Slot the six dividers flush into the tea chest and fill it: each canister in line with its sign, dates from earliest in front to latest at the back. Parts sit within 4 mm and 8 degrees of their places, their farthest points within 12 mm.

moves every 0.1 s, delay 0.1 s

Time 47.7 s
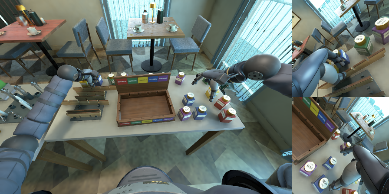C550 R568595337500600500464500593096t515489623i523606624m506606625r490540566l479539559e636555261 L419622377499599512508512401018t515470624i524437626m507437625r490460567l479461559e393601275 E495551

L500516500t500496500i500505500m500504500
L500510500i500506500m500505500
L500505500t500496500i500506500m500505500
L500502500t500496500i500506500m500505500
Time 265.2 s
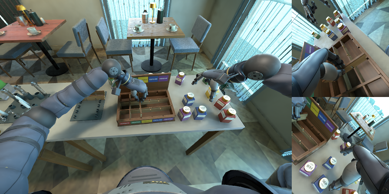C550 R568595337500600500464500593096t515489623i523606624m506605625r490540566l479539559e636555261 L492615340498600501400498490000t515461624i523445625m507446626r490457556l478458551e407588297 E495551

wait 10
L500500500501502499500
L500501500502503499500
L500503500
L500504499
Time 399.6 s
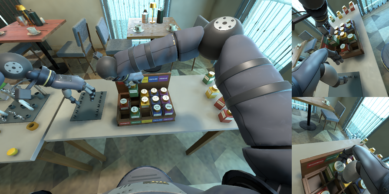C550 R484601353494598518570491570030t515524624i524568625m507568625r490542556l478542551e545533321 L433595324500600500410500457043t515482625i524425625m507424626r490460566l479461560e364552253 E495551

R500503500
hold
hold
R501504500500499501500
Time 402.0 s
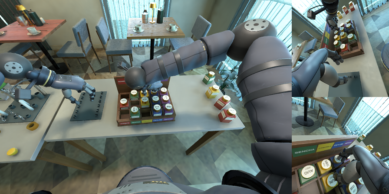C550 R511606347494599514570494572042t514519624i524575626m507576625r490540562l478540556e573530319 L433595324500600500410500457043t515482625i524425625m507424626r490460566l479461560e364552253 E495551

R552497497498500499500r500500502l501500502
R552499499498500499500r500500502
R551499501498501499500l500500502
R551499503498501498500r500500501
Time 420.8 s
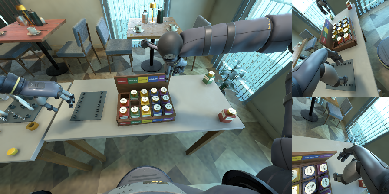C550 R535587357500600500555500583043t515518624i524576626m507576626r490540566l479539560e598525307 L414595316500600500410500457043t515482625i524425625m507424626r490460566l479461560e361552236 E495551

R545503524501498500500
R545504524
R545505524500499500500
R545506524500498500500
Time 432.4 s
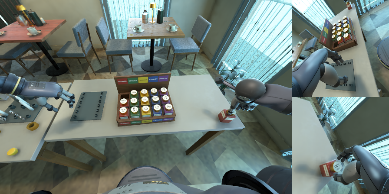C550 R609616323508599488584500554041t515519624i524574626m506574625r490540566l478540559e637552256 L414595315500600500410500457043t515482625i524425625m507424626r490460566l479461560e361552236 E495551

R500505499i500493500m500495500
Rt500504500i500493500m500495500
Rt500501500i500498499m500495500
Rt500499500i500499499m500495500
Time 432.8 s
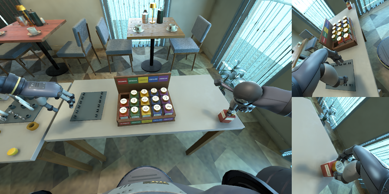C550 R609618323508599488584500554032t515522625i524568626m506568626r490540566l478540559e637552256 L414595316500600500410500457043t515482625i524425625m507424626r490460566l479461560e361552236 E495551

Rt501504499i500496499m500499499
Rt501509498i499493499m500498498r500500498l501500499
Rt501511498r500500497l501500497
hold
R500499500r500500497
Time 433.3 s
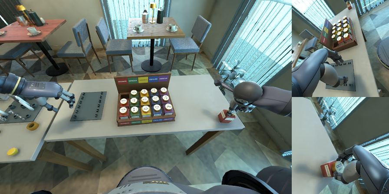C550 R609618322508599488584500554030t515522624i524567626m506568625r490540564l479540558e637552256 L414595316500600500410500457043t515482625i524425625m507424626r490460566l479461560e361552236 E495551

R500491500r500500497l500500498
R498483501500501500500m500497499l501501498
R489482503500507500500r500500497l501501498
R478484504500513500500t501510498i499493498m500496499l500501498e492489534
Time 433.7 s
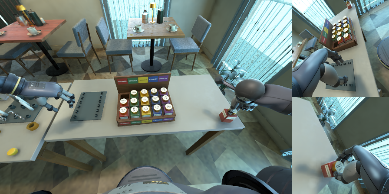C550 R608613323507599488585500552030t515523624i524567626m506568625r490540561l479540555e636550258 L414595316500600500410500457043t515482625i524425625m507424626r490460566l479461560e361552236 E495551

R472486506500516500500t501511498i499492498r500501497l500500498e487487542
R470488507499517500500t501512498l500500498e483484545
R471488507499518500500l500501498e479481544
R471488506500518500500r500501498
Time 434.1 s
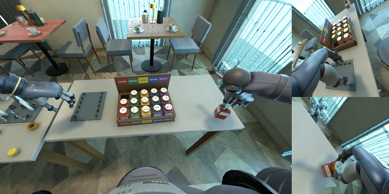C550 R596608325504599487595500530030t515523624i524567626m507568625r490541558l479541552e630544276 L414596315500600500410500457043t515482625i524425625m507424626r490460566l479461560e361552235 E495551

R470488506500518500500e477483536
R470489506500518500500e472476535
R471490506500518500500r499502499e472474530
R471489506500518500500e472477526
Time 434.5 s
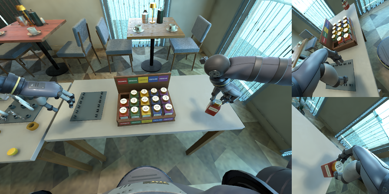C550 R583602328501599486600499503030t515523624i524567626m507568625r490542556l478542551e619534291 L414595316500600500410500457043t515482625i524425625m507424626r490460566l479461560e361552236 E495551

R470489506500518501500e471477523
R471490506500518501500e471481521
R471490506500518500500
R471491505499518500500
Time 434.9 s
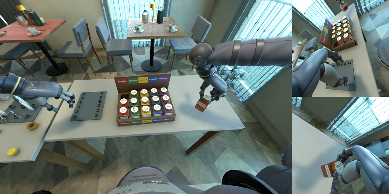C550 R571598331497599487598500479030t515523624i524567626m507568625r490543556l478542551e609527299 L414595316500600500410500457043t515482625i524425625m507424626r490460566l479461560e361552236 E495551

R471491505500518501500
R471491506500518501500
R471491506500518500500
R471492506500518500500
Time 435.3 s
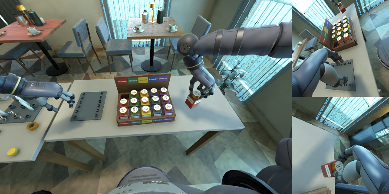C550 R557594334493599488587500450030t515523624i524567626m507568625r490543556l478542551e596526308 L414595316500600500410500457043t515482625i524425625m507424626r490460566l479461560e361552236 E495551

R470492505500518500500
R470492505500518501500
R471492505500517501500
R472492506500517500500
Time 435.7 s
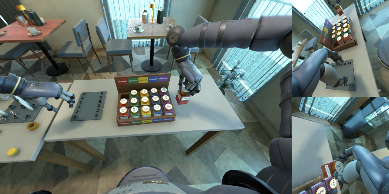C550 R545591336491599490572500431030t515523624i524567626m507568625r490543556l478542551e590525312 L414595315500600500410500457043t515482625i524425625m507424626r490460566l479461560e361552236 E495551

R471492506500518500500
R470493506500518501500
R470494505500518501500
R471494505500518500500
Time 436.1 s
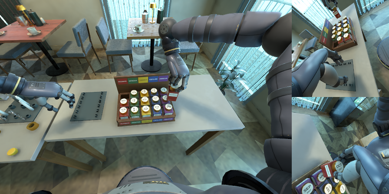C550 R531588339488599493548500412030t515523624i524567626m507568625r490543556l478542551e579526316 L414595315500600500410500457043t515482625i524425625m507424626r490460566l479461560e361552236 E495551

R471494505501518500500
R471494505501518501500
R471494505500518501500
R471495506500518500500
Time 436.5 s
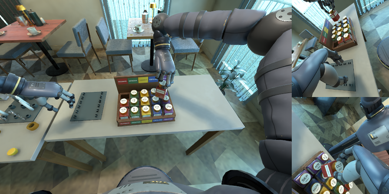C550 R518585342487599497522500402030t515523624i524567626m507568625r490543556l478542551e572526318 L414595316500600500410500457043t515482625i524425625m507424626r490460566l479461560e361552236 E495551

R470496506500518500500
R470496505500518500500
R471496505501518501500
R471497505501518501500e487496500
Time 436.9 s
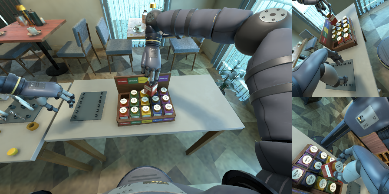C550 R506583344487599500498499400030t515523624i524567626m507568625r490543556l478542551e567527319 L414595315500600500410500457043t515482625i524425625m507424626r490460566l479461560e361552235 E495551

R471498505500518500500
R470499506500518500500
R470500506500517501500
R471501505501517501500
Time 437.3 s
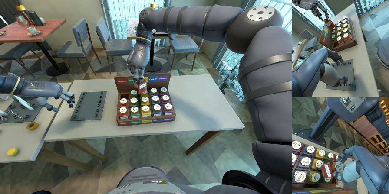C550 R491582347487599504468500405030t515523624i524567626m507568625r490543556l478542551e559526319 L414595316500600500410500457043t515482625i524425625m507424626r490460566l479461560e361552236 E495551

R471503505501518500500
R470506505500518500500
R470512505500518501500
R472518506501517501500
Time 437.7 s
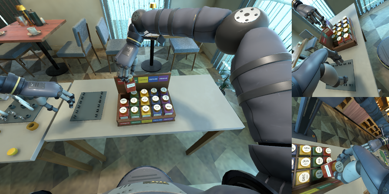C550 R480584349489599507447500415030t515523624i524567626m507568625r490543556l478542551e554527320 L414595316500600500410500457043t515482625i524425625m507424626r490460566l479461560e361552236 E495551

R479528504501513500500
R487534502500509500500
R495524501
R499508501
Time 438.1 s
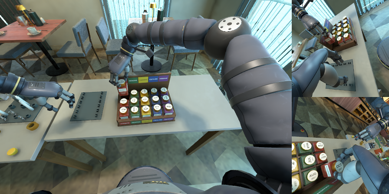C550 R470595351491599509430500428030t515523624i524567626m507568625r490543556l478542551e550532321 L414595316500600500410500457043t515482625i524425625m507424626r490460566l479461560e361552236 E495551

R500500500501500501500
hold
hold
R501508500
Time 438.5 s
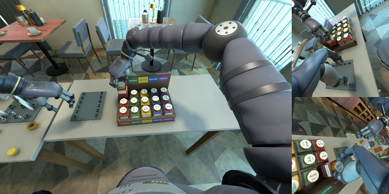C550 R470598352490599510430500429030t515523624i524567626m507568625r490543556l478542551e550533321 L414595316500600500410500457043t515482625i524425625m507424626r490460566l479461560e361552236 E495551

R501516500
R501513500t502512498i499491498m499497500
hold
hold
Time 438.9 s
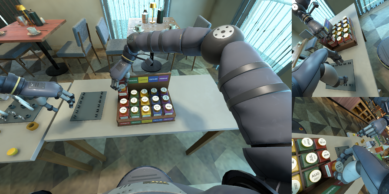C550 R470602352490599510430500429030t515523624i524567626m506568625r490543556l478542551e550535321 L414595315500600500410500457043t515482625i524425625m507424626r490460566l479461560e361552235 E495551

R500499499
hold
hold
R500502500500499501500
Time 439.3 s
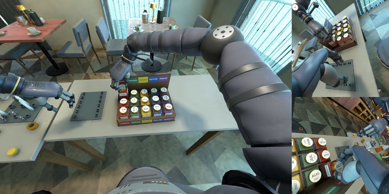C550 R470602352490599510430500429030t515523624i524567626m506568626r490543556l478542551e550535322 L414595315500600500410500457043t515482625i524425625m507424626r490460566l479461560e361552236 E495551

R499506499500499503500
R499510499
R500513499
R501518500
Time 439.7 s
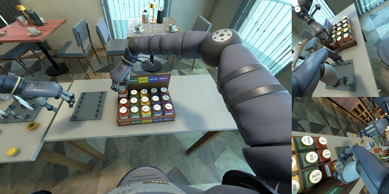C550 R469606352487599510430498428029t515523625i524566626m506567625r490543556l478542551e551538322 L414595316500600500410500457043t515482625i524425625m507424626r490460566l479461560e361552236 E495551

R500524500
R499526500t502513497i499494499m501497498
R498528501
R497528502
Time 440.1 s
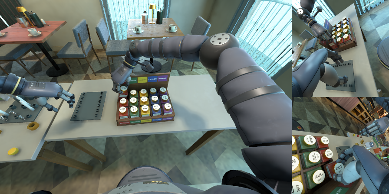C550 R469608352486598510430497428030t513515625i523558622m506561622r490543556l478542551e550540324 L414595316500600500410500457043t515482625i524425625m507424626r490460566l479461560e360552237 E495551

R495527503t502515499m500502502 L496503504
R496526504t500507500i500501502m500502502
R497524505t500501500i500502501m500503501
R497515506t500501500i500505502m500505502
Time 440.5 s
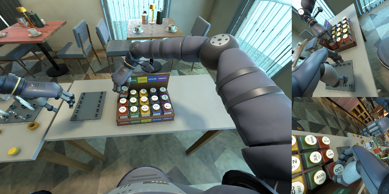C550 R470609352485598510431497428031t513511625i523555621m506558620r490543556l478542551e550541325 L414595316500600501410500457043t515482625i524425625m507424626r490460566l479461560e360552237 E495551

R497504506m500507503e495495499
R504490504500502498500
R515478501499505498500t499500500i501508503m500509503 L499500502
R530471497499506498500t500498499i501506501m500505501
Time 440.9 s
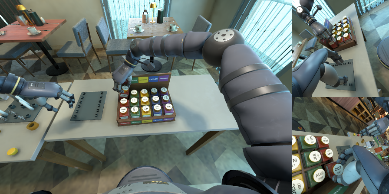C551 R474604351488599509428498431036t513512625i523561623m506564622r490543556l478542551e556535321 L414595315500600500410500457043t515482625i524425625m507424626r490460566l479461560e362552235 E495551

R544472493499506498500t501501499i501509501m500507501r500498502l500499502 L503498499
R551479492498507498500t501505500i500509501m500507502r500499504l500499503
R552486493498506498500t501506500i500508501m501506502r500498507l501498506
R551490493498505498500t501505500i500505501m501504502
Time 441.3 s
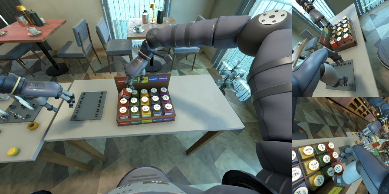C550 R494595348492599508422499438043t514515624i524572624m506573624r490541560l478540554e574526317 L414595316500600500410500457043t515482625i524425625m507424626r490460566l479461560e361552236 E495551

R551492493498505498500t501503500i500503501r500500504l500500503
R553494492498506498500m500502501r500500502l500500502
R553496492498506498500m500501500r500500502l500500502e540494478
R553498493498505499500
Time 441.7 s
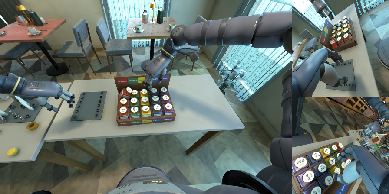C550 R517592345495600507417499445043t515518624i524575625m507575626r490541564l478540558e594522308 L414595316500600500410500457043t515482625i524425625m507424626r490460566l479461560e361552236 E495551

R552499493498505499500r500500502e542508476
R553500492498505498500r500499501e540511475
R553501492498505498500l501499501e537514474
R553502493498505498500e535517473
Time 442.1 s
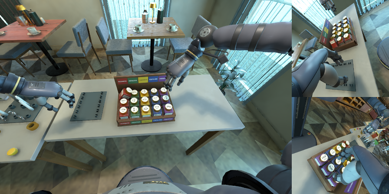C550 R540592341496600505413499452043t515518624i524575625m507575625r490540566l478539559e611527296 L414595316500600500410500457043t515482625i524425625m507424626r490460566l479461560e361552236 E495551

R552503493498506498500e531515472
R550505493498506498500e528519473
R545505494498506498500
R534506496498506498500
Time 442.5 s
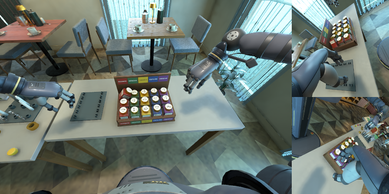C550 R560594338498600502409500459043t515518624i524575625m507575625r490540566l479539560e622533287 L414595316500600500410500457043t515482625i524425625m507424626r490460566l479461560e361552236 E495551

R522506497498506499500
R510504499
R503501500499501499500
hold
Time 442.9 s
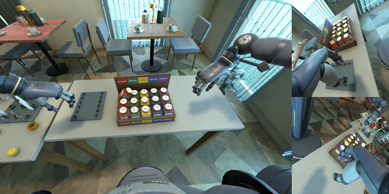C550 R568596337500600500406500465043t515518624i524575625m507575625r490540566l479539560e626537281 L414595316500600500410500457043t515482625i524425625m507424626r490460566l479461560e361552236 E495551

hold
R496499500501498502500
R491497501503496504500
R478498503504493506500
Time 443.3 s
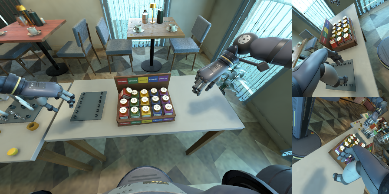C550 R566595337497600502407498462043t515518624i524575625m507575625r490540566l479539560e626537282 L414595316500600500410500457043t515482625i524425625m507424626r490460566l479461560e361552236 E495551

R466499505504492507500
R457501507504492507500
R453502508504492507500
R452503508504493507500
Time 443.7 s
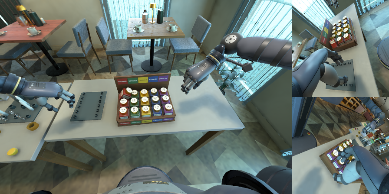C550 R548595340487599507413492451043t515518624i524575625m507575625r490540566l479539560e620536291 L414595316500600500410500457043t515482625i524425625m507424626r490460566l479461560e361552236 E495551

R452503508503493508500e477500526
R452504507503493508500e475501526
R452505507503494507500
R452505508503494507500
